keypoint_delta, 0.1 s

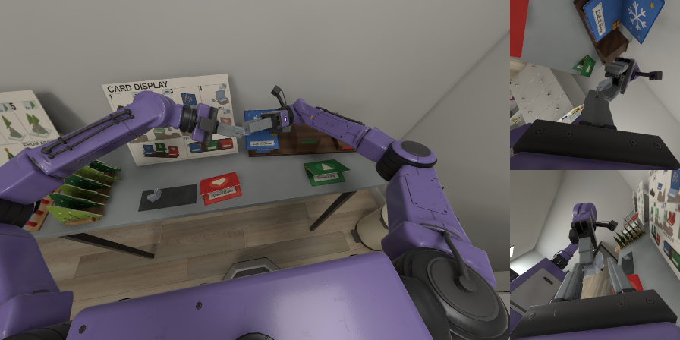R -20 369 410, -87 -9 -48, -44 57 69, 46. L -53 356 371, 86 48 14, 27 -68 69, 3. Base. Camera 577, 0 83 56, 100 0 0

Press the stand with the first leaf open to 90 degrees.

R497500498500500501500500501 L500500500499503497501497503 B500500500
